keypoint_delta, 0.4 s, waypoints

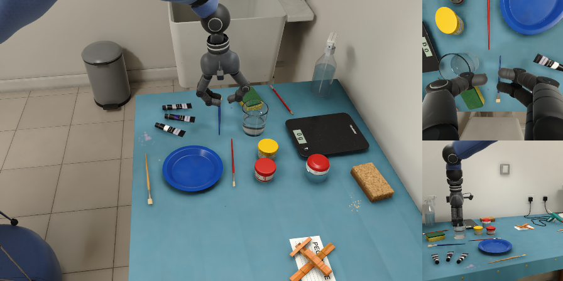R 33 705 873, 10 99 -5, -99 10 6, 18, tips 0 -21 159, 15 19 160, -15 19 160. Camera 817, -1 71 71, 100 1 0

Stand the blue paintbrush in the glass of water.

R484525530496500511505499507t500501500i500500500m500500500
